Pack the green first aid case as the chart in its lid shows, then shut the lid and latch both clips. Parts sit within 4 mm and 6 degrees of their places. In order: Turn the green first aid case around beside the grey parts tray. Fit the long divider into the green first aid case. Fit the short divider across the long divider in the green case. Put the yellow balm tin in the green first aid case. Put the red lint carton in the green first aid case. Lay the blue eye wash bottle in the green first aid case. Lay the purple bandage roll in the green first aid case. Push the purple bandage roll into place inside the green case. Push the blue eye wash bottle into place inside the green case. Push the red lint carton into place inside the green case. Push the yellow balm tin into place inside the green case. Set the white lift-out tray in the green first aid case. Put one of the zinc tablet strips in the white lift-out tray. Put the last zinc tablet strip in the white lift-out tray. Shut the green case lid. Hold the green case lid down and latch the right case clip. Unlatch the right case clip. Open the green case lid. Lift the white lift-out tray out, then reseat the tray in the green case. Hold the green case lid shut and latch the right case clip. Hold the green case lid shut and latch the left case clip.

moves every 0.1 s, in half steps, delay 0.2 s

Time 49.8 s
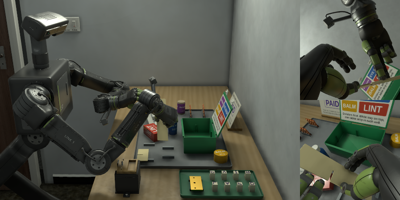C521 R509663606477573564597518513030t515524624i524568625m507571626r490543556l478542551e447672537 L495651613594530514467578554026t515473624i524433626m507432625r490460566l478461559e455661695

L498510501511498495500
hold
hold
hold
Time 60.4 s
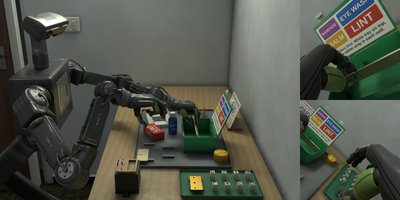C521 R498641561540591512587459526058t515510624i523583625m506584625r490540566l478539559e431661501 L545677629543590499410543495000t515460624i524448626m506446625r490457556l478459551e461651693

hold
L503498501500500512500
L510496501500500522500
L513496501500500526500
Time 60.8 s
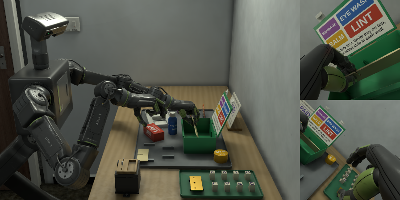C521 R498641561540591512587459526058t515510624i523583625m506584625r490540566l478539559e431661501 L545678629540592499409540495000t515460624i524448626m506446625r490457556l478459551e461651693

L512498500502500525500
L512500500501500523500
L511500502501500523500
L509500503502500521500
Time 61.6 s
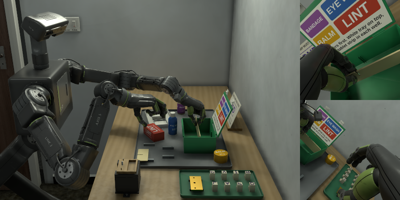C521 R498641561540591512587459526058t515510624i523583625m506584625r490540566l478539559e431661501 L549678628510600500401510495000t515460624i524448626m506446624r490457556l478459551e467643683

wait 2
L498498501
hold
L501498502
L501496502500502500500
hold
L501498502
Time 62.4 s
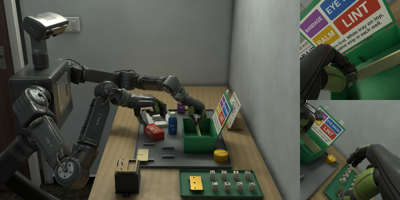C521 R498641561540591512587459526058t515510624i523583625m506584625r490540566l478539559e431661501 L549678628510600501401510495000t515460624i524448626m506446625r490457556l478459551e467643683

L500498500499502498500
L500498500
L499498503500502500500
hold
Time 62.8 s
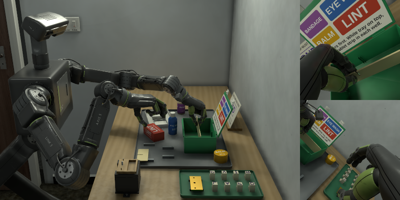C521 R498641561540591512587459526058t515510624i523583625m506584625r490540566l478539559e431661501 L549678628510600500401510497000t515460624i524448626m506446625r490457556l478459551e467643683

L498498501
hold
hold
hold
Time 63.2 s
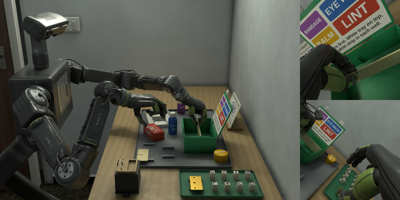C521 R498641561540591512587459526058t515510624i523583625m506584625r490540566l478539559e431661501 L550678628510600500400510498000t515460624i524448626m506446625r490457556l478459551e467643683

Lt502484494i498508497m500505498
hold
hold
L497502502
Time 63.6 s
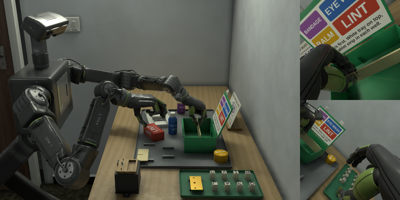C521 R498641561540591512587459526058t515510624i523583625m506584625r490540566l478539559e431661501 L550678628510600500401510498000t515460624i524447626m506446625r490457556l478459551e467643683

L497506502
L498508501
L498508501
L498510501
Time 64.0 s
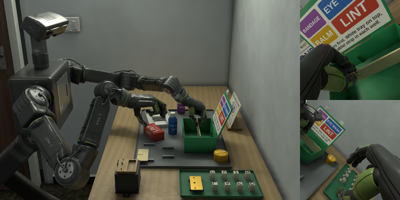C521 R498641561540591512587459526058t515510624i523583625m506584625r490540566l478539559e431661501 L549679628510600500401510498000t515460624i524447626m506446625r490457556l478459551e467644683

L498510501
L498508501
L498508501
L498510501
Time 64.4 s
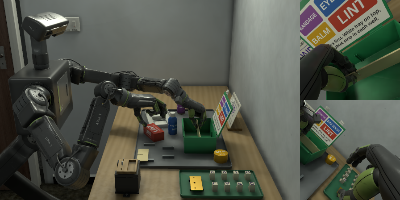C521 R498641561540591512587459526058t515510624i523583625m506584625r490540566l478539559e431661501 L550682628510600500400510498000t515460624i524447626m506446625r490457556l478459551e466645683

L498510501
L498508501
L498508501
L498510501
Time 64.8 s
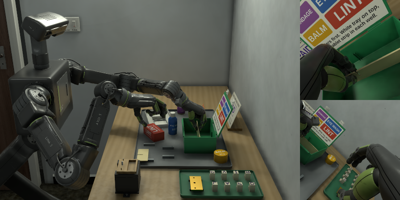C521 R498641561540591512587459526058t515510624i523583625m506584625r490540566l478539559e431661501 L550684628510600501400510498000t515460624i524447626m506446625r490457556l478459551e466646682

L498510501
L498510501
L497510502
L497506502
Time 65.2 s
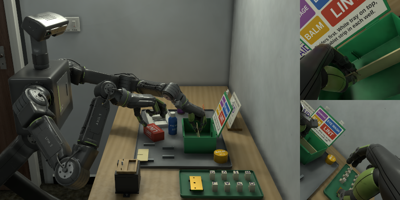C521 R498641561540591512587459526058t515510624i523583625m506584625r490540566l478539559e431661501 L550687628510600500401510498000t515460624i524447626m506446625r490457556l478459551e466647682

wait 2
Lt501492498i499504499m500503499
Lt500501500i500501500m500501500
Lt500502500i500498500m500498500
L498502501t500504500i500495500m500496500
Lt500510500i500488500m500489500r500501502l500501501
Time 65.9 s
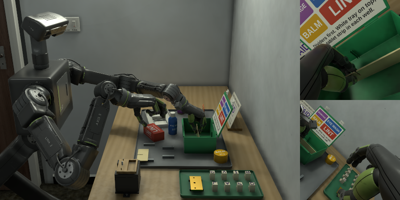C521 R498641561540591512587459526058t515510624i523583625m506584625r490540566l478539559e431661501 L549687628510600500401510498001t514462625i524447626m506445625r490457556l478459551e466648682

Li500488499m500490500r500502504l500501504
Li500493499m500495500r500501503l500501503
Lt501502500r500501506l501501505
hold
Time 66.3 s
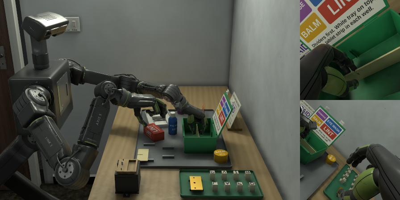C521 R498641561540591512587459526058t515510624i523583625m506584625r490540566l478539559e431661501 L549688628510600500400510498021t514471625i524435625m506435625r490459559l478460554e465648682

Lr500501505l500500503
Ll500500502
Lr500500502
L499494503
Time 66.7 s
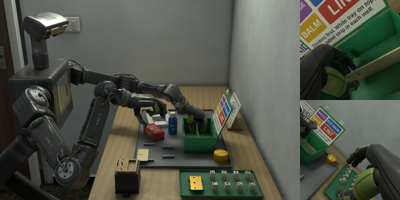C521 R498641561540591512587459526058t515510624i523583625m506584625r490540566l478539559e431661501 L549688628510600500400510498020t515471625i524435625m506436625r490460565l478460558e465648682

L498490501r500500501l501500501
L498478501
L498464501
L498450501l500501501
L497444502
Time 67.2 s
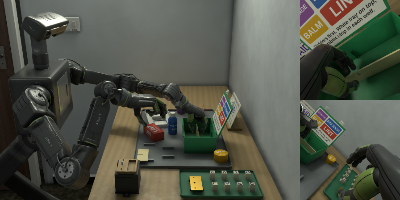C521 R498641561540591512587459526058t515510624i523583625m506584625r490540566l478539559e431661501 L550685628510600500401510498020t515471625i524435625m506436625r490460566l479460559e466646682

L497450502
L498464501e504478499
L500478500
L499490503
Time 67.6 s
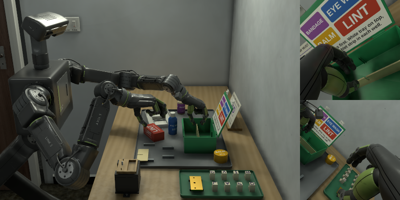C521 R498641561540591512587459526058t515510624i523583625m506584625r490540566l478539559e431661501 L549675629510600500401510498020t515471625i524435625m506436625r490460566l478461560e467642683

hold
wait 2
L498496501
R498490501e500492500 L498490501e502492499
R498476501e500480500 L498476501e500478500
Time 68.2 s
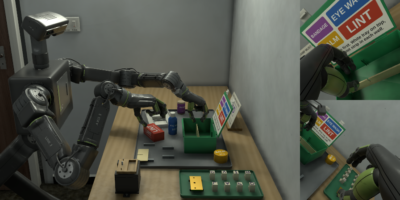C521 R498641561540591512587459526058t515510624i523583625m506584625r490540566l478539559e431661501 L550673628510600500401510498020t515471625i524435625m506436625r490460566l478461560e467641683

R497462502e500466500 L498462501e500464500
R497450502e503456501 L497450502e502456499
R497444502e506452501 L497446502e502454499
R499446503e506452501 L498448501e501454497
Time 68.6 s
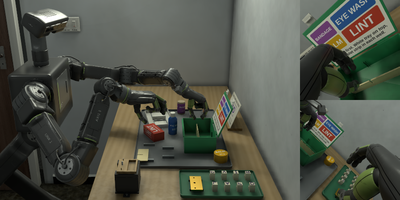C521 R498635561540591512587458526058t515510624i523583625m506584625r490540566l478539559e432654501 L550667628510600500401510498020t515471625i524435625m506436625r490460566l478461560e468634683

R499454503e500456500 L498454501e501456497
R498456501e497458499 L498456501e500456500
R497454502e497458499 L497454502e500456500
R497452502e500456500 L497452502e502454499
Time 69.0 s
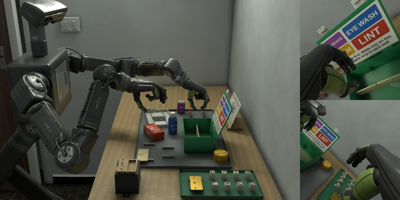C521 R498625561540591512587459526058t515510624i523583625m506584625r490540566l478539559e432644501 L550656628510600500401510498020t515471625i524435625m506436625r490460566l478461560e468624683

R497454502e500458500 L497454502e501456497
R498456501e497460499 L498456501e501458497
R498462501e493464500 L498462501e501460497
R498474501e492474498 L498476501e499472498
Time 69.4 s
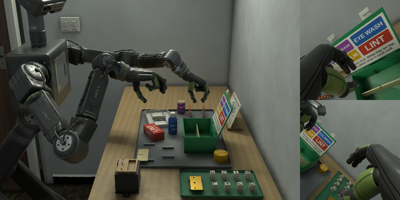C521 R498615561540591512587459526058t515510624i523583625m506584625r490540566l478539559e432634501 L550647629510600500401510498020t515471625i524435625m506436625r490460566l478461560e468614683

R497490502
L497498502
hold
hold
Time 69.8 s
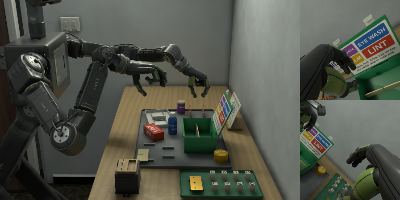C521 R498611561540591512587459526058t515510624i523583625m506584625r490540566l478539559e431631501 L550643628510600500400510498020t515471625i524435625m506436625r490460566l478461560e467611683

hold
L486504493t500508500i500493500m500492500
L472516483t500515500i500486500m500485500
L451530470499502503500
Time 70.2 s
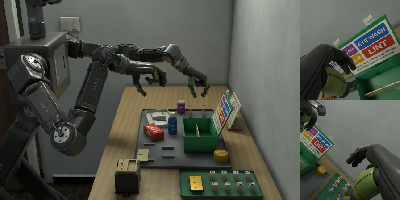C521 R498611561540591512587459526058t515510624i523583625m506584625r490540566l478539559e431631501 L549643628510600500401510498020t515471625i524435625m506436625r490460566l478461560e467611683

L438540460498502504500
L428546452498502504500i500497500
L423550448498502504500
L420552447498502504500e491534487
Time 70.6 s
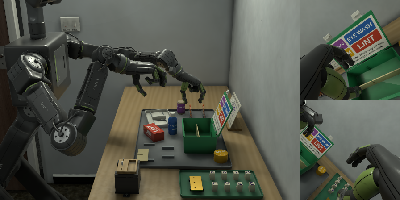C521 R498611561540591512587459526058t515510624i523583625m506584625r490540566l478539559e431631501 L539650621508600499400508498048t515485625i524421625m506421625r490460566l478461560e465618683

L420552447498502504500e492532484
L420550447501502504500
L423550448501502504500
L423552448498504504500
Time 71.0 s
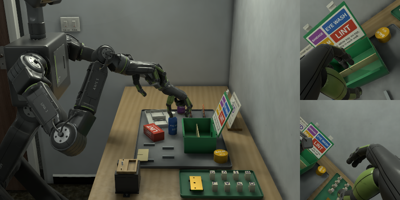C521 R498611561540591512587459526058t515510624i523583625m506584625r490540566l478539559e431631501 L522662609506600498400506500050t515486625i524421625m506421625r490460566l478461560e463625680

L424552450498504504500
L421550449498502504500
L421550449498502504500e485532462
L426548450498502504500
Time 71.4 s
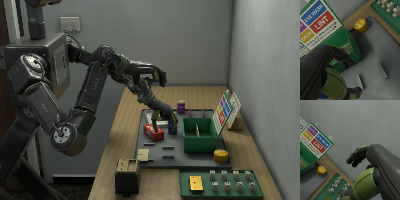C521 R498611561540591512587459526058t515510624i523583625m506584625r490540566l478539559e431631501 L505674597503600497400503502050t515486625i524421625m506421625r490460566l478461560e459634673

L433544456499502503500
L447532468499502503500
L464522478
L482510490
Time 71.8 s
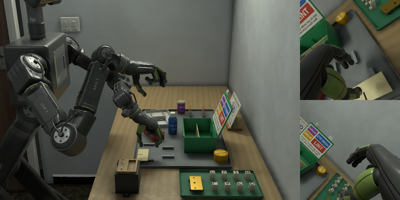C521 R498611561540591512587459526058t515510624i523583625m506584625r490540566l478539559e431631501 L490684586500600496400500503050t515486625i524421625m506421625r490460566l478461560e456641665

hold
hold
hold
hold
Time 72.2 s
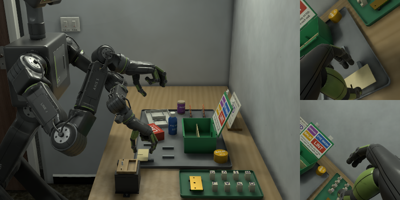C521 R498611561540591512587459526058t515510624i523583625m506584625r490540566l478539559e432631501 L487686584500600496400500504050t515486625i524421625m506421625r490460566l478461560e455642664

hold
L501496504
hold
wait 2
L498506504
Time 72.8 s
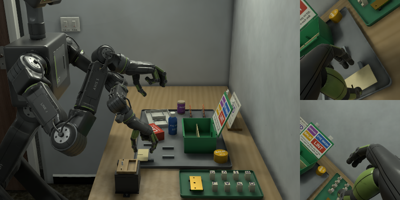C521 R498611561540591512587459526058t515510624i523583625m506584625r490540566l478539559e432631501 L487686584500600496400500504050t515486625i524421625m506421625r490460566l478461560e455642664

L497512507501500502500
L498520508
L499524506
L498524504
L497516502
